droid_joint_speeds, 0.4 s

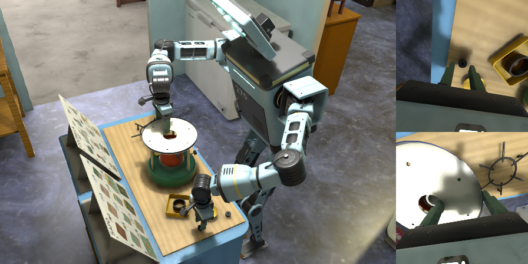R joints 109 24 -88 94 92 -93 70, 484 -82 225, 0 -1 -100, 1 -100 1, 90. L joints 105 51 -111 87 -90 67 -143, 513 354 57, 0 0 -100, 1 -100 0, 33. Torso joints 474. Base. Camera 937 1118 1247, -36 -68 -64, -89 45 2

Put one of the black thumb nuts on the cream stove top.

[-0.02, -0.04, -0.01, -0.02, -0.03, 0.03, 0.01, 0.26, 0.00, 0.00, 0.00, 0.00, 0.00, 0.00, 0.00, 0.70, 0.000, 0.000, 0.000, 0.000]
